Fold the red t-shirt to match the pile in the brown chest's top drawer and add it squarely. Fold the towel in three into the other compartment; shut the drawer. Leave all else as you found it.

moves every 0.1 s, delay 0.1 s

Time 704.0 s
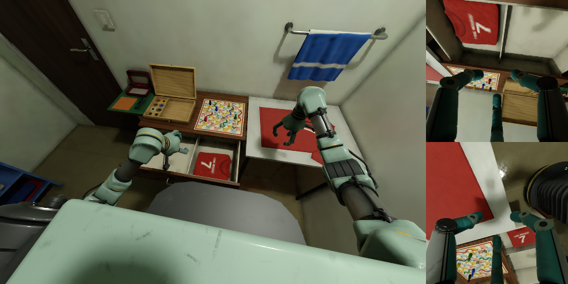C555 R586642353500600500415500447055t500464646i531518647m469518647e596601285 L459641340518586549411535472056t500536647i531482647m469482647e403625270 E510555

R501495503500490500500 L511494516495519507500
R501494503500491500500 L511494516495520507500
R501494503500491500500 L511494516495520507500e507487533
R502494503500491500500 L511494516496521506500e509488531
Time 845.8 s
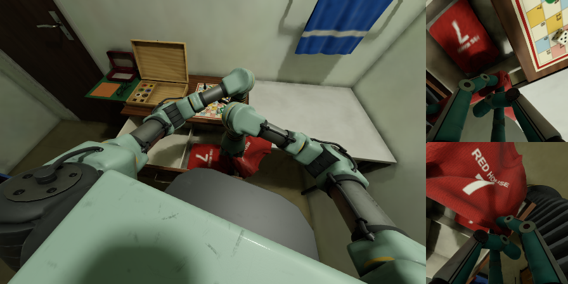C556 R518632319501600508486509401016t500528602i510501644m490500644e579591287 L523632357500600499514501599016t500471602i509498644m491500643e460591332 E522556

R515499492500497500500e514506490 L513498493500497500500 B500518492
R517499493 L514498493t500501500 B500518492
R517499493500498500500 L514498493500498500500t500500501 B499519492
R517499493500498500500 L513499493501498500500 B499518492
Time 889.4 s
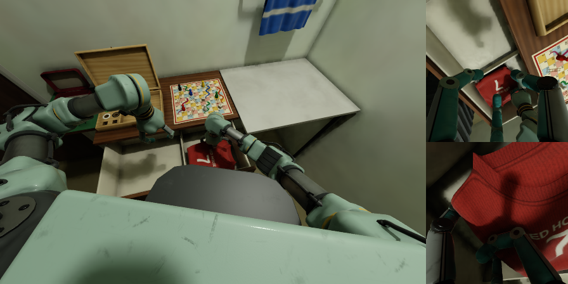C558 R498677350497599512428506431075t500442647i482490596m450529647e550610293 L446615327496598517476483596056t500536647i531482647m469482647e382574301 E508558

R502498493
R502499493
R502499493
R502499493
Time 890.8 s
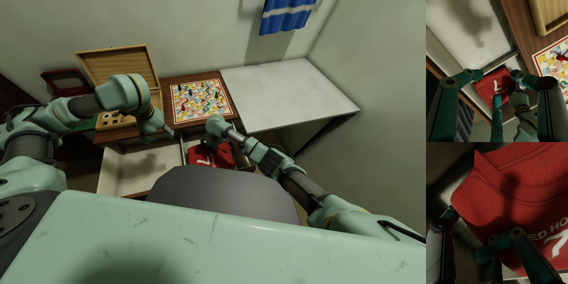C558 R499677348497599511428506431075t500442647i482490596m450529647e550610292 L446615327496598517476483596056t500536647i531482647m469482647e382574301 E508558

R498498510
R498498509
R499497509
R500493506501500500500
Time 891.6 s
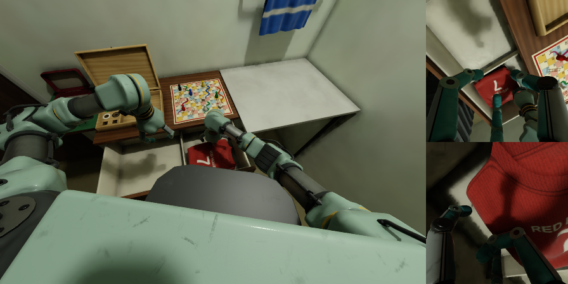C558 R498675353497599512428506431075t500442647i482490596m450529647e548608295 L446615327496598517476483596056t500536647i531482647m469482647e382574301 E508558

hold
hold
hold
R506491497501496499500t500487500i516509531m504498499
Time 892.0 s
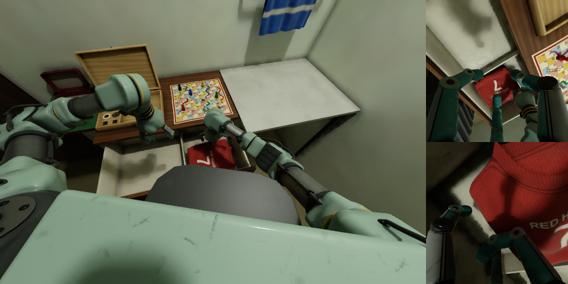C558 R498674353497599512428506431075t500442647i482490596m450529647e548607295 L446615327496598517476483596056t500536647i531482647m469482647e382574301 E508558

R511483494501492499500t500490500i549528551m510495500
R516477492502489498500m510494500
R518474492502488498500m510494500
R519474492502487498500m510494500
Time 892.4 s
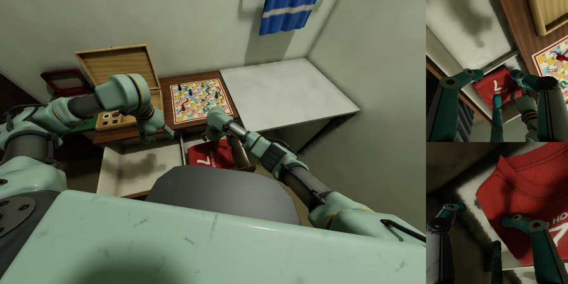C558 R501668351497599514435508425080t500433648i526515646m460523647e554608295 L446615327496598517476483596056t500536647i531482647m469482647e382574301 E508558

R518473492502487498500t500503499m509495500
R518473492502487498500t500511499m504497500
R518473492502487498500t500517500m503498500
R519473492502487498500t500517500
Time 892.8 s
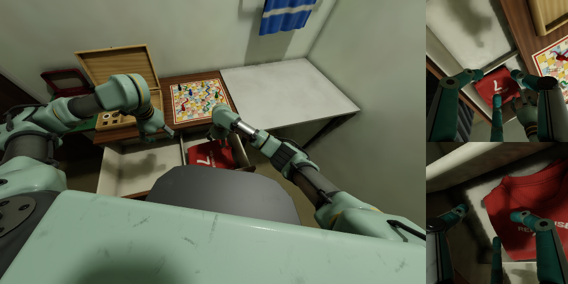C558 R507661350497599516446512417070t500443647i531518647m467519647e562607295 L446615327496598517476483596056t500536647i531482647m469482647e382574301 E508558

R519473492502487498500t500513500
R519473492502487498500t500512500
R519473492502487498500t500505500i499500500m501500500
R518473491502487498500t500508498i488493496m512493496
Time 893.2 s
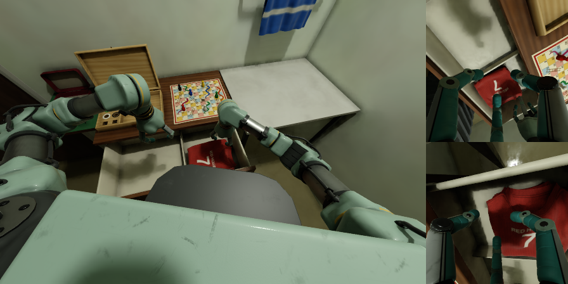C558 R512653347497598518458515410059t500459647i531518647m469518647e570604296 L446615327496598517476483596056t500536647i531482647m469482647e382574301 E508558

R518474491502488498500t500504500i501500500m500500499
R519473492502488498500t500508498i494497498m506496498
R518473492502487498500t500502501i506504502m494504502
R519473492502487498500
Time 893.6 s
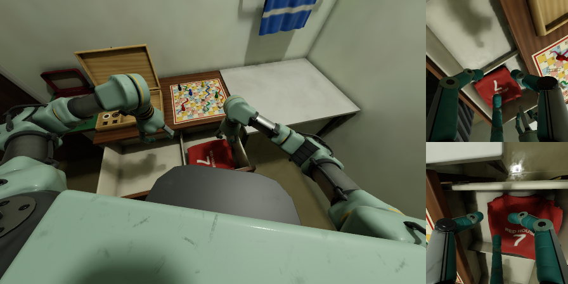C558 R518645345497598520471518406047t500466646i526515645m474515645e578600296 L446615327496598517476483596056t500536647i531482647m469482647e382574301 E508558

R519473492502487498500
R519473492502487497500t500499500m498501500e519487501
R519474492501487497500
R518473492502487497500
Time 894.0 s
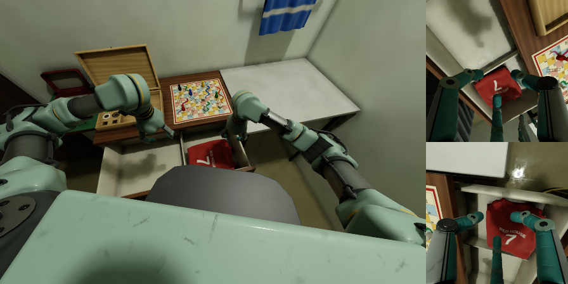C558 R523637343496598521485520403055t500464647i531518647m469518646e584596297 L445615327496598517476483596056t500536647i531482647m469482647e382574301 E508558

R518473492502488498500
R518473491502487498500
R519473491502487498500
R519474491502487498500
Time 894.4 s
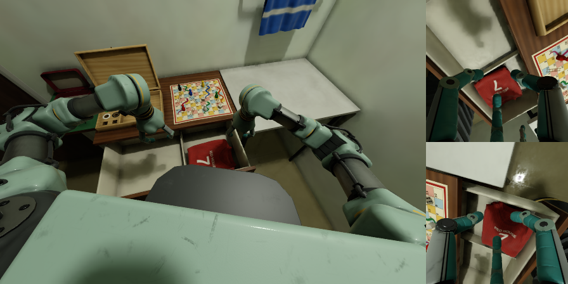C558 R528629341496597523498523403056t500464647i531518647m469518646e591591296 L445615327496598517476483596056t500536647i531482647m469482647e382574301 E508558

R519474492502487498500
R519474492502488498500
R519473492502487498500
R518473492502487498500e517486496
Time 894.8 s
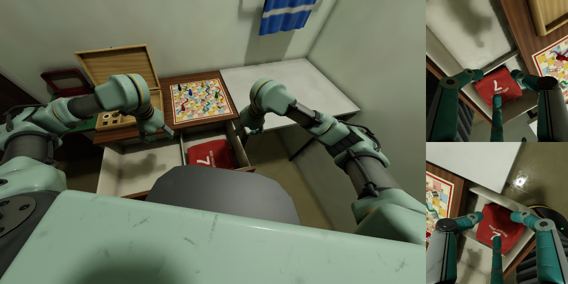C558 R534622339495597525512525404056t500464647i531518647m469518646e597586296 L445615327496598517476483596056t500536647i531482647m469482647e382574301 E508558

R518474492501488498500e516487496
R513481494501491498500e511491497
hold
hold
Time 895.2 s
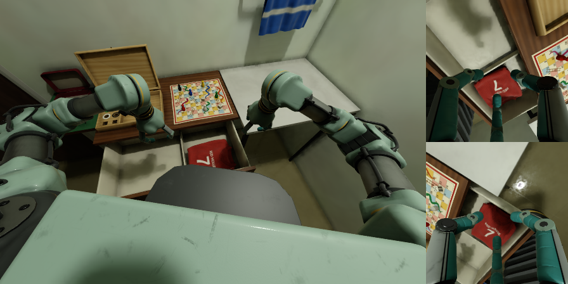C558 R538616337494597525523526406056t500464647i531518647m469518646e602582295 L445615327496598517476483595056t500536647i531482647m469482647e382574301 E508558

R501497499
hold
hold
R501498499
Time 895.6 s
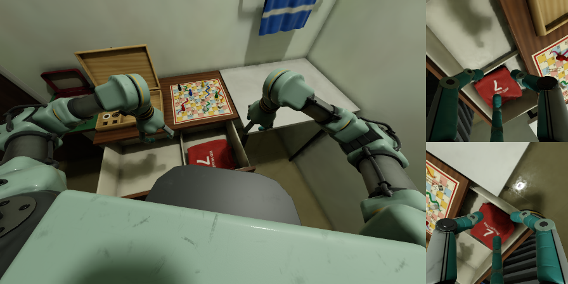C558 R538615337494597525523526406056t500464647i531518647m469518646e602582295 L445616327496598517476483596056t500536647i531482647m469482647e382574301 E508558

R501494499e499498500 L501494499e501497501
R501487499e499490500 L501486499e501489501
R501477499e500480500 L501476499e501479501
R500468499e500471501 L500468499e501471502
R500464498e500468501 L500465499e501468502
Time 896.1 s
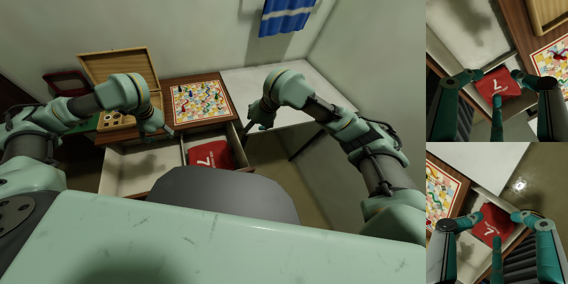C558 R539614337494597525523526406056t500464647i531518647m469518646e602581295 L445615327496598517476483596056t500536647i531482647m469482647e382573301 E508558

R500464498e500467501 L500464499e501467502
R500466499e500469500 L501465499e501468502
R501468499e499470500 L501467499e501470501
R501471499e499474499 L501471498e501473500
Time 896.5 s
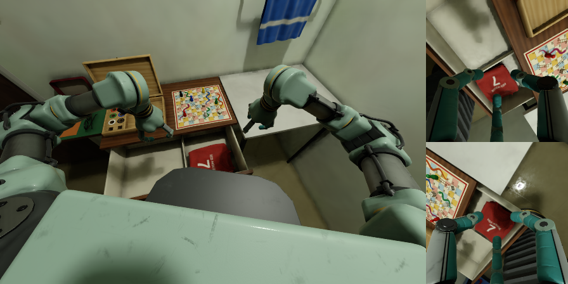C558 R538613337494597525523526406056t500464647i531518647m469518646e602580295 L445614327496598517476482595056t500536647i531482647m469482647e382573301 E508558

R500477499e498480497 L501477498e501479499
Re498489498
R500493499
hold
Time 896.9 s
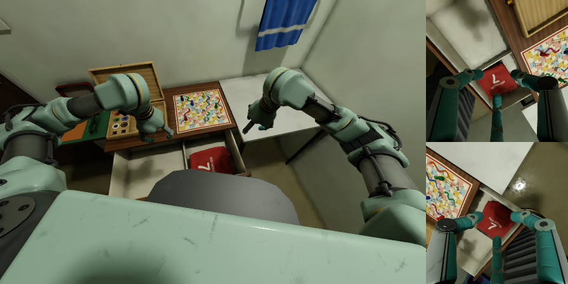C558 R538615337494597525523526406056t500464647i531518647m469518646e602582295 L445615327496598517476483596056t500536647i531482647m469482647e382574301 E508558

hold
hold
R506497503504502501500t500494500i505503500m495503500 L508497507505502500500t500506500i505497500m495497500
R511496508508504501500t500493500i506503500m494504500 L516496516509504501500t500507500i506496500m494496500
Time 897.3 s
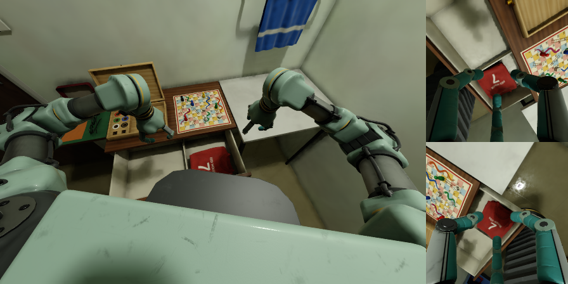C558 R539615337494596526523526406058t500462647i532519647m468518646e602582294 L446615327496598518476482595058t500537647i532482647m468482647e382574301 E508558

R516496512511506501500 L524495523513506501500
R518496514513507501500 L527495526514506501500
R518496515513507501500 L527495527515507501500
R518496515514507501500m499500500 L527495527515507501500m499500500
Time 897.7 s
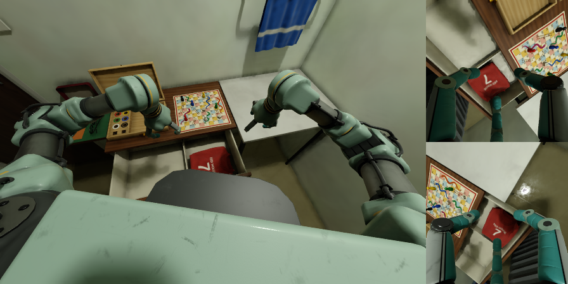C558 R543614342495593537517538409069t500457647i536521647m463522646e604586291 L453614335497595531482469593069t500543647i537478647m463478647e388577306 E508558

R518495515514507500500 L527495527515507501500e527522511
R518495514514507500500 L527495527515507501500e528525509
R518495515513507500500 L527495527515507500500
R518496515513507501500 L526495527516507501500
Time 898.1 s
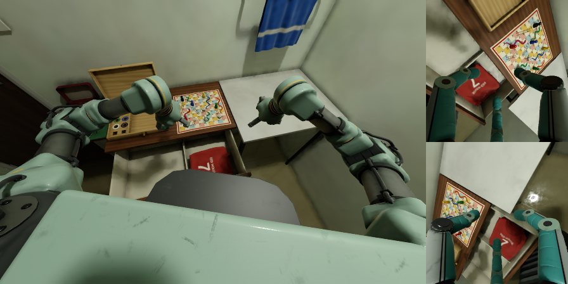C558 R549613347498586550510550414069t500457647i536521647m463521646e606590286 L461613344499589545490455589070t500543647i537478647m463479647e396584309 E508558

R518496515513507501500 L526495527516506501500
R518496515514507501500 L526495527516506501500
R518495515514507500500 L527495527515506501500e529532498
R517496515514507500500e501517485 L527495527515507501500
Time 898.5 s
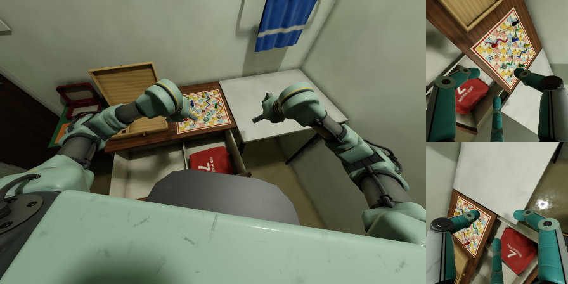C558 R554612353501579562503562421069t500457647i536521647m463521646e607595282 L469612354501581559496441581070t500543647i537478647m463479647e404592309 E508558

R517495515514507501500e500516486 L527496527515507501500
R517496515514507501500 L526496527516507501500
R517496515514507501500 L526496527516507500500
R517496515513507500500 L526495527516507500500
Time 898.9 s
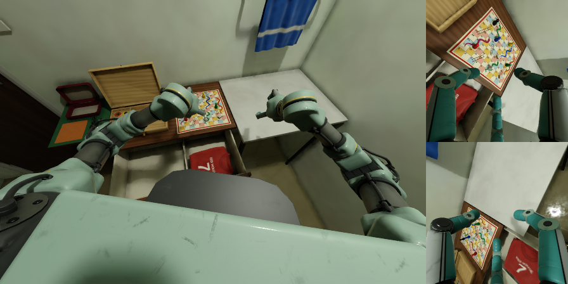C558 R560611358505569572497572431069t500457647i536521647m463521646e608599277 L477611363505571570502429571070t500543647i537478647m463479647e412599309 E508558

R517496515513507500500 L526495528516507501500
R517496516514506500500 L526495527516507501500
R514495517516505500500 L525494526518505500500
R510493519519503499500 L523492524520503498500
